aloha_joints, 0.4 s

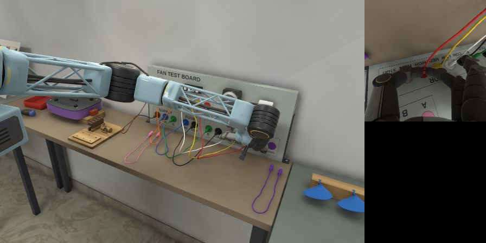R joints 11 108 -86 77 -29 -95 12, 751 -540 64, 70 18 -69, 9 94 33, 4, tips 0 -17 158, 30 95 176, 0 10 162, -30 94 176. Torso joints 646. Camera -171 -590 601, 84 29 -45, 34 -94 2
[0.195, 1.879, -1.498, 1.346, -0.509, -1.654, 0.210, 0.03, 0.000, -0.017, 0.158, 0.030, 0.095, 0.176, 0.000, 0.010, 0.162, -0.030, 0.094, 0.176, 0.646]

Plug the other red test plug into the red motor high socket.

[0.212, 1.890, -1.499, 1.332, -0.500, -1.692, 0.157, 0.06, 0.000, -0.020, 0.158, 0.030, 0.095, 0.176, 0.000, 0.013, 0.162, -0.030, 0.094, 0.176, 0.646]
